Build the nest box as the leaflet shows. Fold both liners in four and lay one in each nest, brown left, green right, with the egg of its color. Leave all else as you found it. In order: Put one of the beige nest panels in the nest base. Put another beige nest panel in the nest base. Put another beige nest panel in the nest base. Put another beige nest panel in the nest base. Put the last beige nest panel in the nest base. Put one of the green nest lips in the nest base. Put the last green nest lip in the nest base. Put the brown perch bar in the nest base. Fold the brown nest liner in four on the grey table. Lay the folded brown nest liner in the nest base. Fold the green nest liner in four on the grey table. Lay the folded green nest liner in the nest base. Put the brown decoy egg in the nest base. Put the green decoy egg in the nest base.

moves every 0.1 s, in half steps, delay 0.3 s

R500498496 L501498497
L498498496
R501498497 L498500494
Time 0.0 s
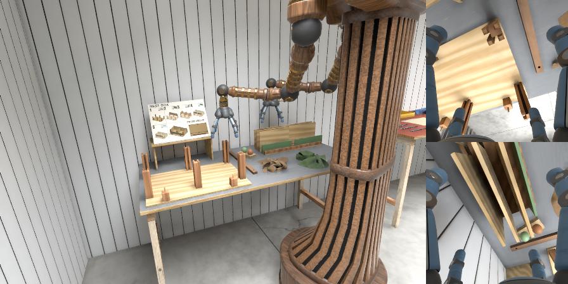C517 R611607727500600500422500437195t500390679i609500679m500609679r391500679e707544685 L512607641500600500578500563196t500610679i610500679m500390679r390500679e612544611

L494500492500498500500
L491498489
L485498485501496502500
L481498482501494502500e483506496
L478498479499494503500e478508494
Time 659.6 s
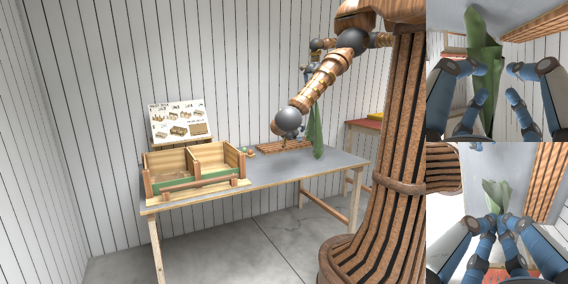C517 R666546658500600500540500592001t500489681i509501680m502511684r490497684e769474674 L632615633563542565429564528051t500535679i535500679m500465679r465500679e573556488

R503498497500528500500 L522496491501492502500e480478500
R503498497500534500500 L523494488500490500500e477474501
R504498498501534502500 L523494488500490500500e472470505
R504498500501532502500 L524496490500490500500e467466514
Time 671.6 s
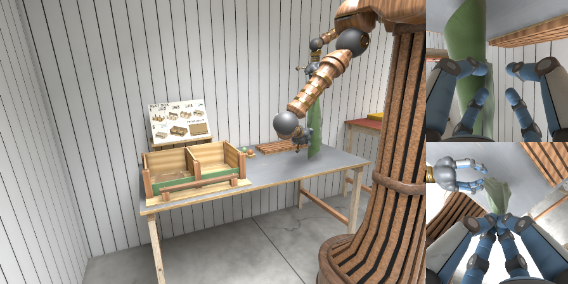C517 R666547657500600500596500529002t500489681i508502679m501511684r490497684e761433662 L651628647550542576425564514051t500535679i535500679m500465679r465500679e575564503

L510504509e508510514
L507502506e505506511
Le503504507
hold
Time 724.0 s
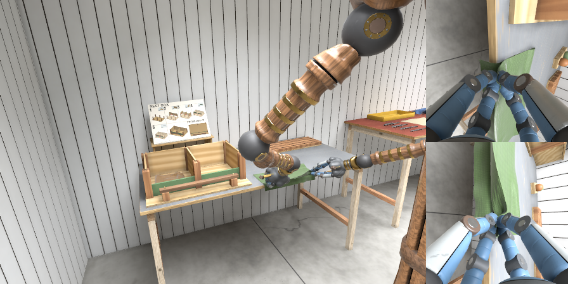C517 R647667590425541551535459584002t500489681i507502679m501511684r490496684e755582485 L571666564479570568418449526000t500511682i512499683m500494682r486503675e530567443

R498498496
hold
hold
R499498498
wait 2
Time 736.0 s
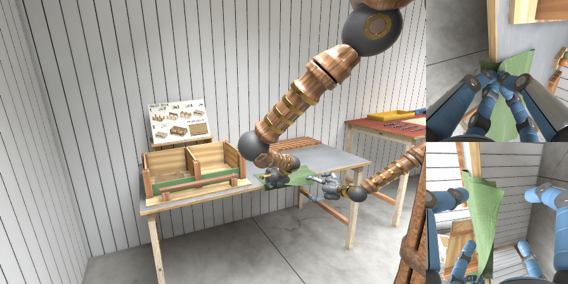C517 R643679568472530591439567459125t500427679i572500679m500572679r427500679e737586490 L571666564479570568418449526000t500511682i512499683m500494682r486503675e529567443

R502494499498500501500t500511500i489500500m500489500r511500500
R503484501496500500500t500512500i488500500m500488500r512500500
R502470504492500497500t500512500i488500500m500488500r512500500
R502456504490500496500t500512500i488500500m500488500r512500500
R503446507488500497500t500512500i488500500m500488500r513500500
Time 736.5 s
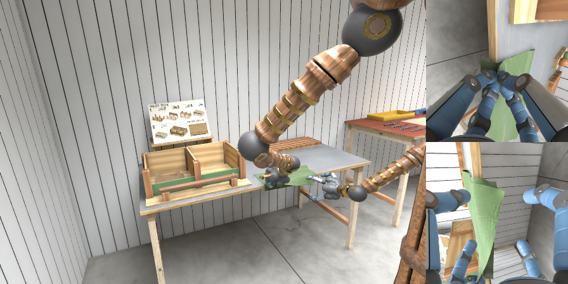C517 R643678568472531591439567458114t500433679i567500679m500567679r432500679e738585490 L571666564479570568418449526000t500511682i512499683m500494682r486503675e529567443

R501442513486500497500t500512500i488500500m500488500r513500500
R500444520485500495500t500511500i488500500m500488500r513500500e533476521
R497452529485500495500t500504499i494500498m500493498r507500498
R494460542485500495500t500514495i479500492m500479492r521500492
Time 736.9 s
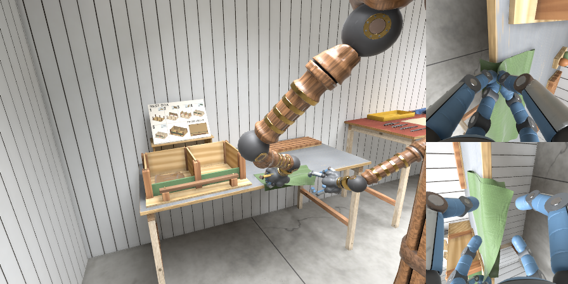C517 R643670569473539588440565453084t500449679i552500679m500553679r447500679e746581494 L571666564479570569418449526000t500511682i512499683m500494682r486503675e529567443

R490466552482498494500t500502500i497500500m500497500r503500500
R490470559482500494500t500509497i488500496m500488496r513500496
R489474561483500496500t500495503i507500504m500507504r493500504
R488476559485500495500t500496502
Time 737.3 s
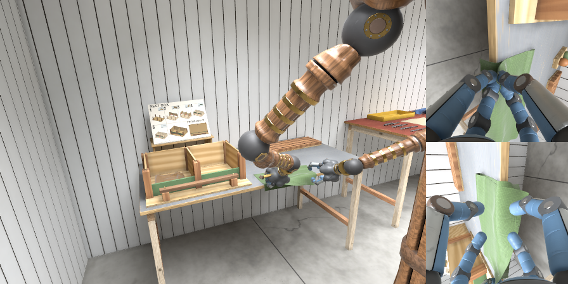C517 R643660576475550583442561446058t500461677i538500676m500538676r462500677e751576500 L571666564479570569418449526000t500511682i512499683m500494682r486503675e530567443

R490480559488500497500
R488490555492500497500
R488498555496498500500
R488502553
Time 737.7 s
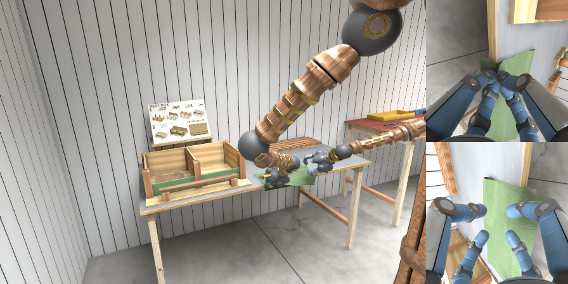C517 R640655589477561576445556438055t500462678i537500678m500537678r464500678e749570511 L571667564479570568418449526000t500511682i512499683m500494682r486503675e530567443

R492504553500500500500
R492506547
R491506541
R494508531
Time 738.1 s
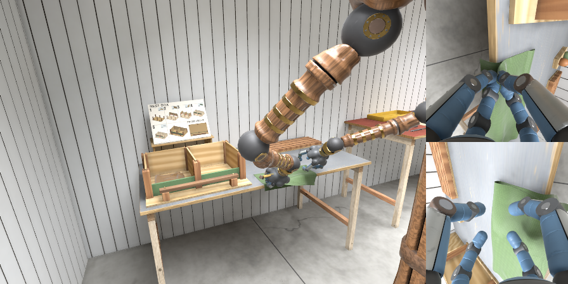C517 R637655601477565573446554435059t500460679i540500679m500540679r461500679e743565518 L571667564479570568418449526000t500511682i512499683m500494682r486503675e530567443

R495508524
R495506519
R496506517
R497506514
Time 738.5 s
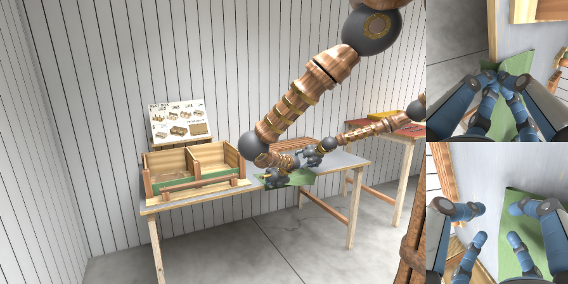C517 R636657611478565573446554435059t500460679i540500679m500540679r461500679e737564522 L571667564479570568418449526000t500511682i512499683m500494682r486503675e529567443

R497506514
R497504514
R497502512
R498502512
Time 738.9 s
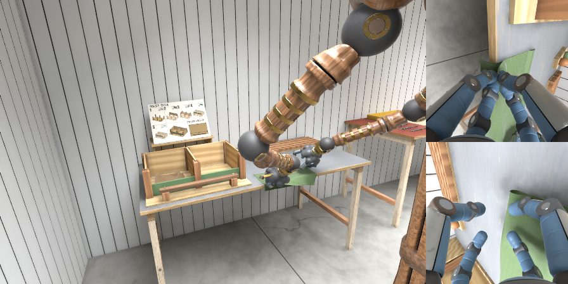C517 R634659615477565573446554435059t500460679i540500679m500540679r461500679e734564524 L571666564479570568418449526000t500511682i512499683m500494682r486503675e529567443

R498502512
R499502513
R499500513
R498500512
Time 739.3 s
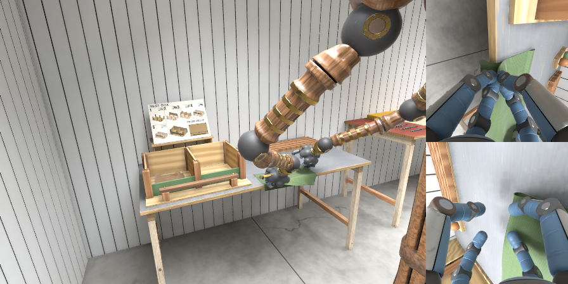C517 R633660619477565573446554435059t500460679i540500679m500540679r461500679e731563525 L571667564479570568418449526000t500511682i512499683m500494682r486503675e529567443

R498502512
R498502510
R499502509
R499500507
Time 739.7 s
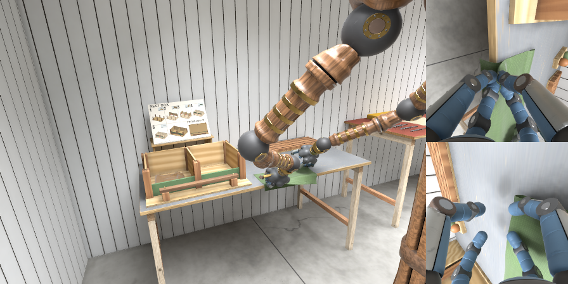C517 R633661622477565573446554435059t500460679i540500679m500540679r461500679e728563526 L571666564479570568418449526000t500511682i512499683m500494682r486503675e529567443

R500500506
hold
R500498500
hold
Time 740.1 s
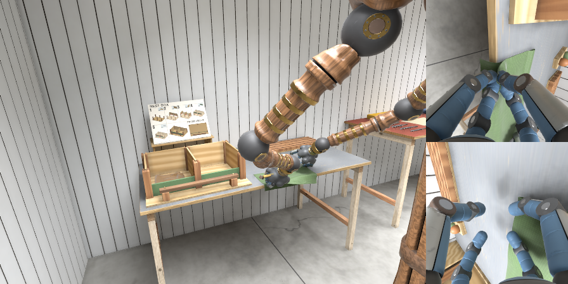C517 R632662624477565573446554435059t500460679i540500679m500540679r461500679e726562527 L571667564479570568418449526000t500511682i512499683m500494682r486503675e529567443

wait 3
R502496499
R502494499
R502490499
R501484497
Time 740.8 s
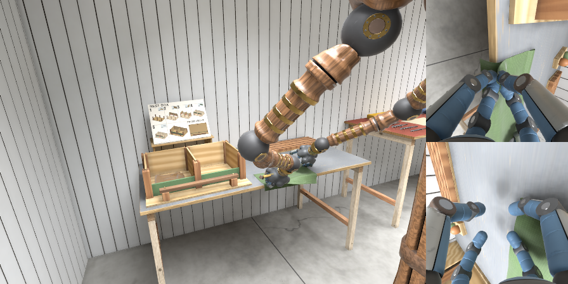C517 R632662625477565573446554435059t500460679i540500679m500540679r461500679e725562527 L571666564479570568418449526000t500511682i512499683m500494682r486503675e529567443

R503478497
R503476492t500497500i503500500m500503500r497500500
R505476481503500501500t500492500i508500500m500508500r491500500
R508478466t500487500i513500500m500513500r486500500
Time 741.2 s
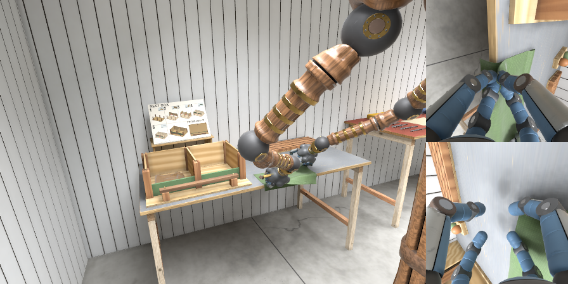C517 R632660625477565573446554436059t500460679i540500679m500540679r461500679e726562527 L571667564479570568418449526000t500511682i512499683m500494682r486503675e529567443

R510480448505500502500t500488500i512500500m500512500r488500500
R514482435507500501500t500493500e540516472
R516484430505500502500
R515484428505500502500
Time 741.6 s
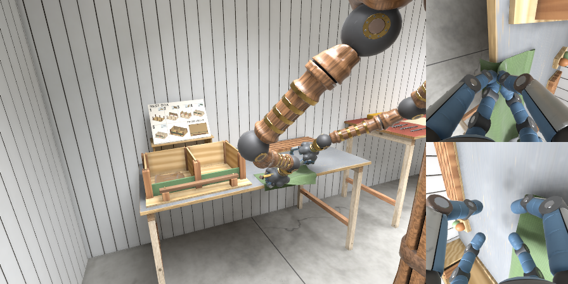C517 R633655621477564574446554436075t500452679i547500679m500547679r453500679e732562526 L571667564479570568418449526000t500511682i512499683m500494682r486503675e529567443

R515488427507500501500
R515492428507500501500t500498500i503500500m500503500r497500500
R514502431508500503500t500492500i508500500m500508500r492500500
R513512434510500502500t500487500i513500500m500513500r487500500
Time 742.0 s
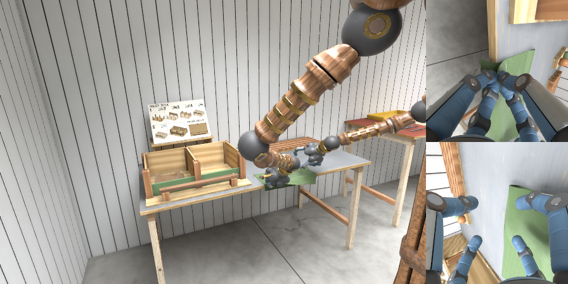C517 R637651605476560577445556439089t500445679i554500679m500554679r446500679e744567516 L571666564479570569418449526000t500511682i512499683m500494682r486503675e529567443

R514524435512502503500t500485500i515500500m500516500r484500500
R513530438512500503500
R511534439512500503500m500506500
R512534441512500503500i503500500
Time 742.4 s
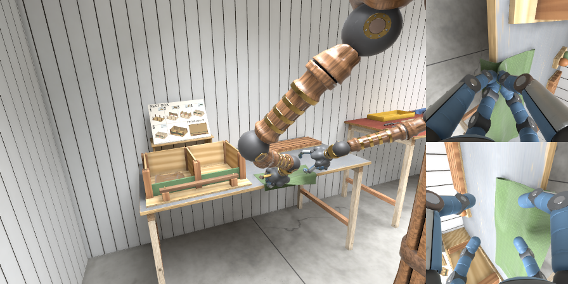C517 R640651592475555580444559442104t500438679i561500679m500561679r439500679e749571509 L571666564479570569418449526000t500511682i512499683m500494682r486503675e530567443

R511536443513500505500
R511538450512500503500
R507544460512500503500
R505548476512502503500
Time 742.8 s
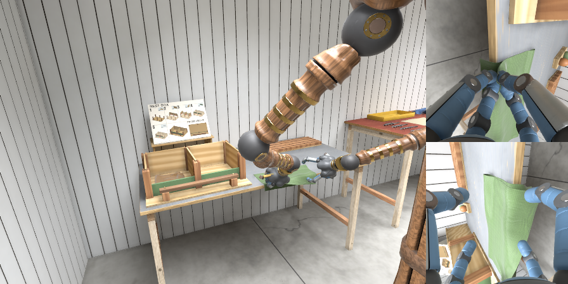C517 R642658579474547584442562447125t500428679i572500679m500572679r427500679e751577499 L571666564479570568418449526000t500511682i512499683m500494682r486503675e530567443

R502550484510502502500
R502550490510500502500
R501546493508500503500
R500536494505500502500
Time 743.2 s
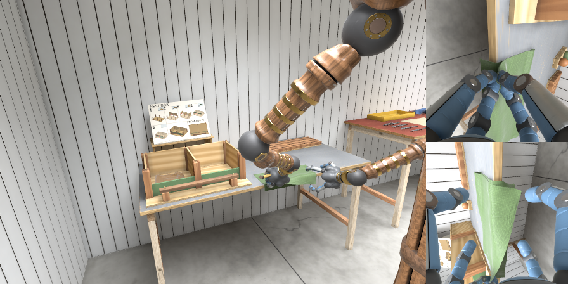C517 R644667571473538589440565454125t500428679i573500679m500572679r427500679e747582492 L571666564479570568418449526000t500511682i512499683m500494682r486503675e530567443

R500522496
R502510499502500499500
R502502499
hold
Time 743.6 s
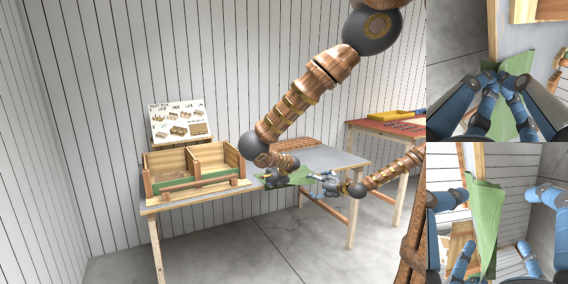C517 R643677569472531591438567458125t500428679i573500679m500572679r427500679e739586489 L571667564479570568418449526000t500511682i512499683m500494682r486503675e530567443

hold
hold
R500498500
R499498503
R492498508
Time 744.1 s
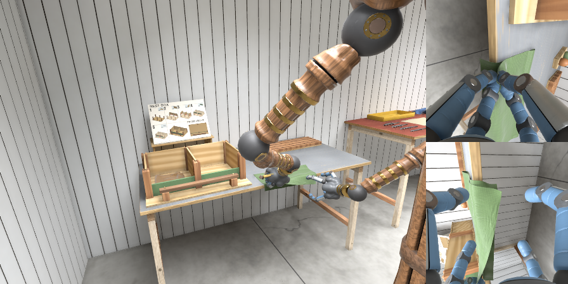C517 R644679569472531591439567458125t500428679i573500679m500572679r427500679e738586488 L571666564479570568418449526000t500511682i512499683m500494682r486503675e530567443

R488498514
R484496518
R479496522
R480496524
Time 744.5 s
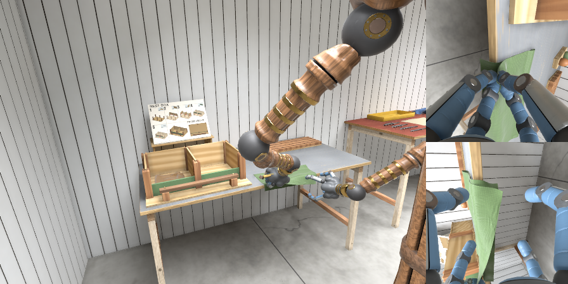C517 R642679571472531591439567458125t500428679i573500679m500572679r427500679e737586489 L571666564479570568418449526000t500511682i512499683m500494682r486503675e530567443

R484496524
R487496525
R491498525
R493498525
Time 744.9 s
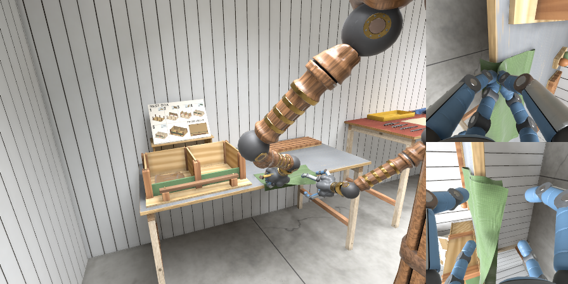C517 R638678577472531591439567458125t500428679i573500679m500572679r427500679e731587490 L571667564479570568418449526000t500511682i512499683m500494682r486503675e530567443

R493498525
R494498526
R493496525
R493498525
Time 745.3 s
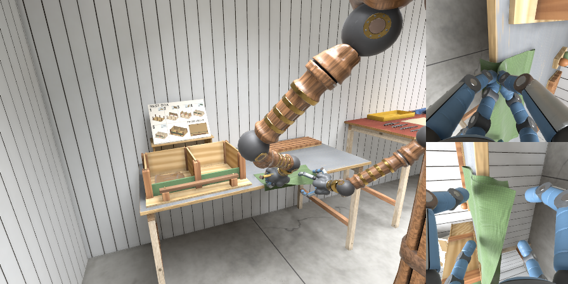C517 R636678582472531591439567458125t500428679i573500679m500572679r427500679e729586492 L571667564479570568418449526000t500511682i512499683m500494682r486503675e530567443

R493498525t500503500i497500500m500497500r503500500
R496496521t500505500i492500500m500495500r508500500
R498494516t500505500i495500500r510500500
R501494508t500505500i495500500m500495500r505500500
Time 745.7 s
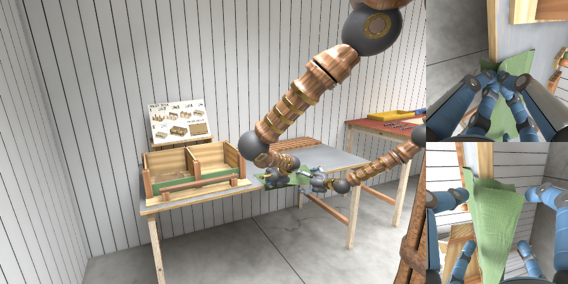C517 R634678588472531591439567458125t500428679i573500679m500572679r427500679e725586494 L571666564479570568418449526000t500511682i512499683m500494682r486503675e530567443

R505494502t500505500i495500500m500495500r504500500
R506492498t500501500i498500500m500498500
R507492495t500509499i487500498m500487498r515500498
R507492495t500502500i498500500m500498500r501500500
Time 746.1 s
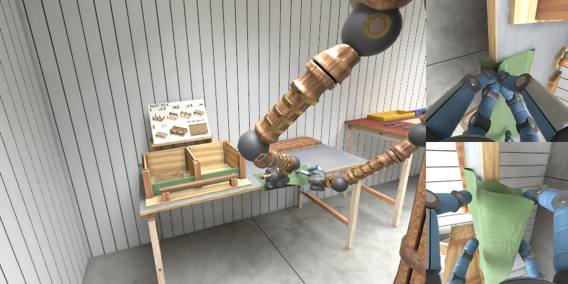C517 R633678591472531591439567458113t500434679i566500679m500567679r435500679e723585496 L571667564479570568418449526000t500511682i512499683m500494682r486503675e530567443

R508492494t500508499i490500499m500490499r509500498
R508494494t500502501i499500501m500499501r501500501
R506494493t500507500i496500500m500493500r504500500
R505496496i496500500r504500500
